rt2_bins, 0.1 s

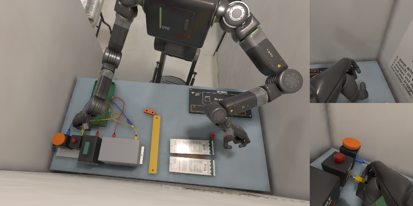R 586 -318 44, 33 6 -94, 20 -98 0, 3, tips 18 34 106, 18 58 108, 7 45 63, -10 43 56, -22 42 51. L 450 415 166, 55 26 -80, 43 -90 0, 17, tips 17 -25 107, 17 -70 108, 6 -44 74, -9 -40 66, -21 -39 59. Base. Camera 682 132 971, -37 -14 -92, -34 94 -1

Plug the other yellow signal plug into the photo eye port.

0 131 129 128 128 128 126 255 129 132 124 129 125 124 128 128 128 128 128 128 128 128 128 128 128 128 128 128 128 210 128 128 128 128 128 128 128 128 128 128 128 128 128 128 128 128 128 128
